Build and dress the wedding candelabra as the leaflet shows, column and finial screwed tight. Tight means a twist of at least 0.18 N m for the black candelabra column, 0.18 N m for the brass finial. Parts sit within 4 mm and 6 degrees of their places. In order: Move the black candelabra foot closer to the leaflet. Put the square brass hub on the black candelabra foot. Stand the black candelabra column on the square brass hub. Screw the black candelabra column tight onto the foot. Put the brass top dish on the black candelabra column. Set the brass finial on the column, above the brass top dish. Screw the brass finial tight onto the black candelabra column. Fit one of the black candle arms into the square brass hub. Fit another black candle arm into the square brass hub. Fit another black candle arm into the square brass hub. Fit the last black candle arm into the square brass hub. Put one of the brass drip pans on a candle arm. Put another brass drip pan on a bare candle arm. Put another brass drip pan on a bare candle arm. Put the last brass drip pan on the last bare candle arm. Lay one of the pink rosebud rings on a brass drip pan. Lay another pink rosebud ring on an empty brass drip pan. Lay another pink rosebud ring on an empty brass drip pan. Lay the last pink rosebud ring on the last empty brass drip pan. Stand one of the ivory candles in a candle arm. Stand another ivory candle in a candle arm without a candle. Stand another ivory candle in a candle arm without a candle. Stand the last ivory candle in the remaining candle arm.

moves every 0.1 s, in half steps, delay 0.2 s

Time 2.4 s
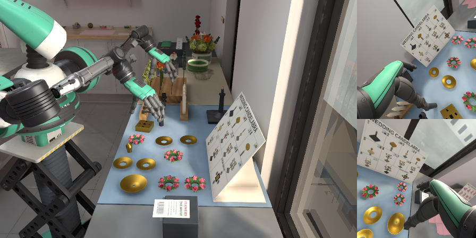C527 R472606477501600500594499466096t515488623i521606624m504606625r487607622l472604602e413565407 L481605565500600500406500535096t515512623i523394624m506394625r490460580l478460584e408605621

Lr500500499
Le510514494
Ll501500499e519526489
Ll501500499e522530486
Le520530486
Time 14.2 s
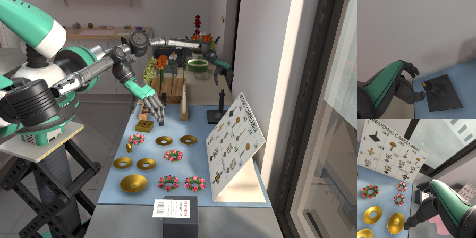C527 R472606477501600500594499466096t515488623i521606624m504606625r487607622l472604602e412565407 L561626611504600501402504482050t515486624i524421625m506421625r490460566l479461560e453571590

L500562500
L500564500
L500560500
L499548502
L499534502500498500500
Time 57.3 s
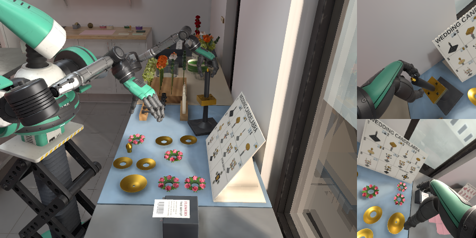C527 R472606477501600500594499466096t515488623i521606624m504606625r487607622l472604602e412565407 L536606583504600501400504498035t515478624i523428625m506428625r490459561l479460555e440599607

L501500498501386503500
L500498496501392503500r500500501e566490421
L502496492501416503500l500499501e545456449
L501496494501442503500e520430483
L497496501502456501500e508418497
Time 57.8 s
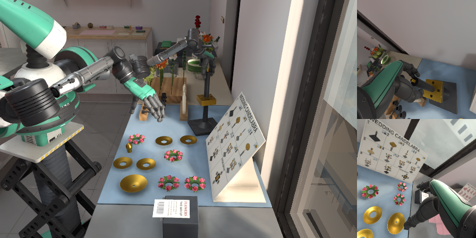C527 R472606477501600500594499466096t515488623i521606624m504606625r487607622l472604602e412565407 L536606582503600502446504416035t515478624i523428625m506428625r490460566l479462558e452601593

L498498504500458500500l500500501e506418492
L499498502499458502500e508430479
Re500500500 L500500500499458502500e511436468
L501500498501454503500
L500500500502462501500
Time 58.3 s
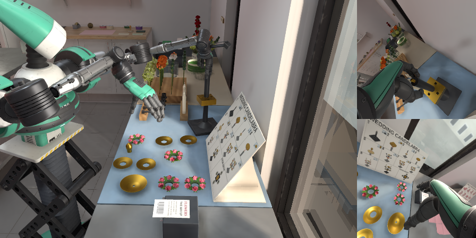C527 R472606477501600500594499466096t515488623i521606624m504606625r487607622l472604602e412565407 L536606582501600503483503401035t515478624i523428625m506428625r490460566l479461560e456582589

L500496500500480500500
hold
L497500501500500500500
hold
L500500500
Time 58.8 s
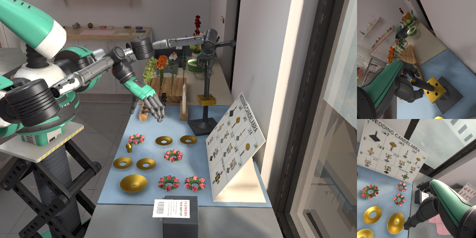C527 R472606477501600500594499466096t515488623i521606624m504606625r487607622l472604602e412565407 L536606582500600503505503400035t515478624i523428625m506428625r490460566l479461560e458574582

Lt500495500i500505500m500504500
L500500500500502500500i500509500m500509500
L500500500500504500500i500504500m500504500
L499498502500504500500t500496500i500505500m500504500
L498498499500504500500t500497500m500499500
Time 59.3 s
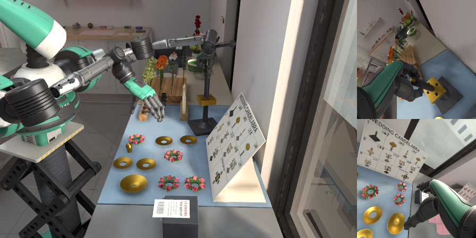C527 R472606477501600500594499466096t515488623i521606624m504606625r487607622l472604602e412565407 L536606582500600503504503400025t515474624i524434625m506434625r490460566l479461560e458574582

L498498499500504500500t500496500
L501500498500504500500t500496499i500502499m500502499e496494503
L500500500500504500500t501488497i499506498m500506498r500500497l500500498
L498498499500514500500t501487496i499507498m500507498l501500497
L499498502500532500500t501485495i499509497m500507497r500500497
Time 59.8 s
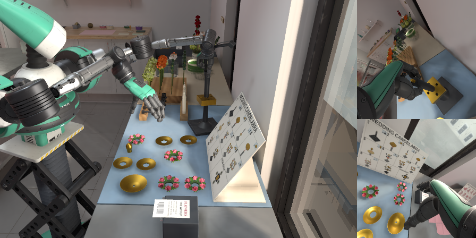C527 R472606477501600500594499466096t515488623i521606624m504606625r487607622l472604602e412565407 L536606582500600503501503400021t515471624i524436625m506434625r490460566l479461560e457573583

L499498502501558498500t501483494i498510497m500508497r500500497l501499497
L498498504501586498500t501482494i498510497m500508497r500500497
L498496504500604500500t502479493i498511497m500509497l500500498
L500498504500608500500t502477491i499512496m500511496r500500497l500500498e429522581
L500498504498610499500t502474490i499513495l500500498
